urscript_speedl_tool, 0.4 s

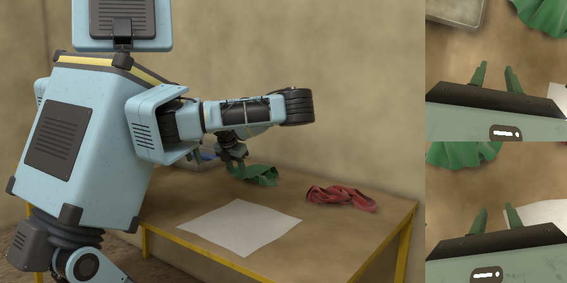R 91 467 1349, 27 91 33, 76 1 -64, 41. L -68 468 1487, 28 91 32, 77 0 -64, 40. Base. Camera 1366, 0 26 97, 100 -1 0

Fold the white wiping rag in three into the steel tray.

speedl(in_tool([0.000, 0.000, 0.000, 0.00, 0.00, 0.00]), a=5) # right
rq_move(161) # right
speedl(in_tool([0.000, 0.000, 0.000, 0.00, 0.00, 0.00]), a=5) # left
rq_move(162) # left
set_base([0.000, -0.168, 0.007])
